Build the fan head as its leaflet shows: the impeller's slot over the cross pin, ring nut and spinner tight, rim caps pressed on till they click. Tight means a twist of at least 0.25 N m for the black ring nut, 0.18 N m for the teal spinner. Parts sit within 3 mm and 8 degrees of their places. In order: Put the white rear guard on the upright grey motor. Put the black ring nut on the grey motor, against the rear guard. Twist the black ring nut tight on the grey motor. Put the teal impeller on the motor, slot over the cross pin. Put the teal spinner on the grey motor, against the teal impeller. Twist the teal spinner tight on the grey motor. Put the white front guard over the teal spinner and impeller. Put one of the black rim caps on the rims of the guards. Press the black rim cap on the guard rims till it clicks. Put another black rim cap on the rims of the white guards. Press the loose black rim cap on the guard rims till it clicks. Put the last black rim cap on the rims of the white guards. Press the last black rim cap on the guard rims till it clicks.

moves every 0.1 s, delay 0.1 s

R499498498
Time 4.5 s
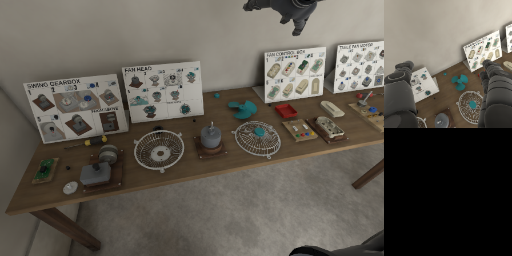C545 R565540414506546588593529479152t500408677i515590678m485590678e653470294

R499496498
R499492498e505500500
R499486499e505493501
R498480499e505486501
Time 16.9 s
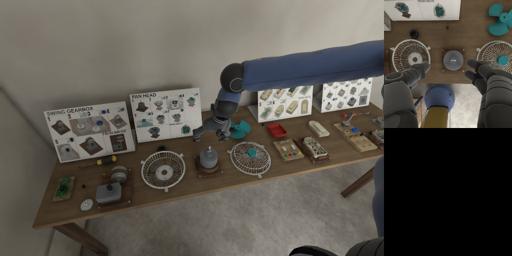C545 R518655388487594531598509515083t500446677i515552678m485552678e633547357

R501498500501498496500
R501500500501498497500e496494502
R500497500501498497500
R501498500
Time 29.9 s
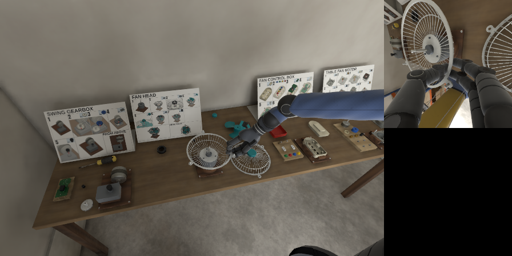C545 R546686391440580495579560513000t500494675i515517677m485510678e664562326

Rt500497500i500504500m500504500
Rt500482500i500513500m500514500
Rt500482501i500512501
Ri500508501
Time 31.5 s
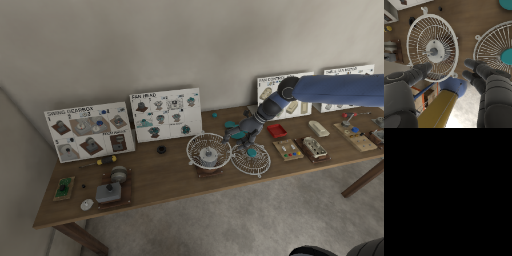C545 R546670394457590505589542516072t500452676i515546678m485546678e665553326

R456491510512501482500
R455493509512502483500
R451495509512501486500
R447497510512501489500
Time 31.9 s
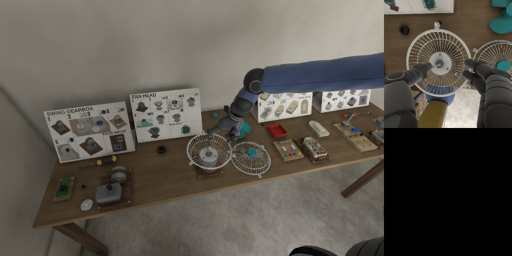C545 R530668399480596521597516519072t500452676i515546678m485546678e647548346

R443499511510500492500
R438501513508499495500
R435503515506499498500
R435505516503498501500
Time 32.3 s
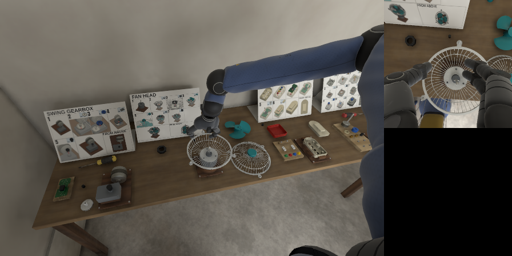C545 R507668405489594533598504521072t500452676i515546678m485546678e620547365

R436506516499497503500e449508522
R437509515495497503500
R437511516492497502500
R438515516490498499500
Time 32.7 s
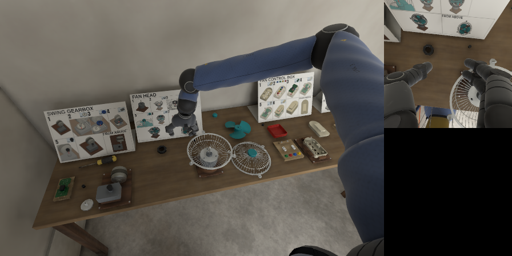C545 R481672412485595529597508524072t500452676i515546678m485546678e597550375

R443518515488498496500
R449521513488498494500
R457523511489499492500
R468530507490499490500
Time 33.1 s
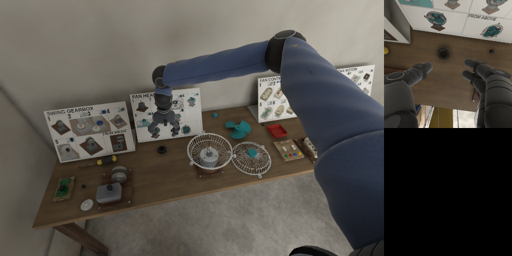C545 R459681418491599511597506525072t500452676i515546678m485546678e568556381

R478535505492499490500
R489537502495499494500
R497533500
R502524499
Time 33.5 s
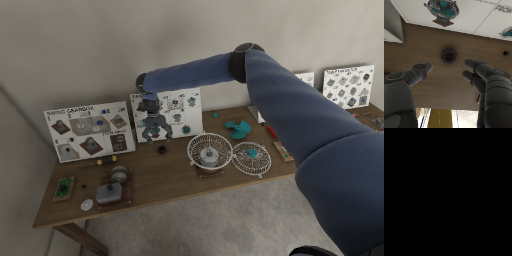C545 R452696420502600500596498526072t500452676i515546678m485546678e543564381

R502515499
R500507499
hold
hold
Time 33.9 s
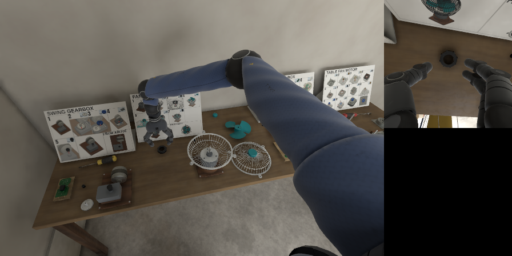C545 R452702420502600500596498526072t500452676i515546678m485546678e541569380

hold
hold
hold
hold
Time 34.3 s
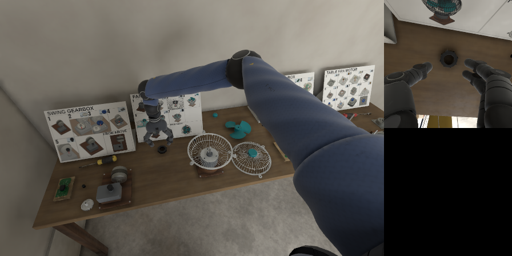C545 R452702420502600501596498526072t500452676i515546678m485546678e541569380

hold
R500499499
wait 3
R499510499
R499521500500501499500
R499524499
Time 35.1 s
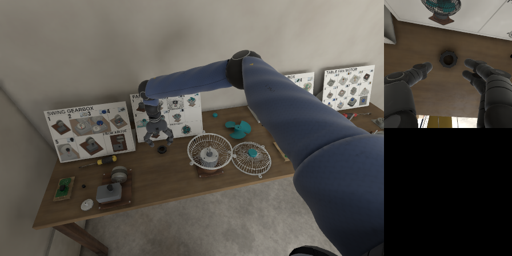C545 R452703420502600501596498526072t500452676i515546678m485546678e540570380

R498519500t500504500i500496500m500496500
R499517499t500505500i500495500m500495500
R500515499
R500509499t500505500i500495500m500495500
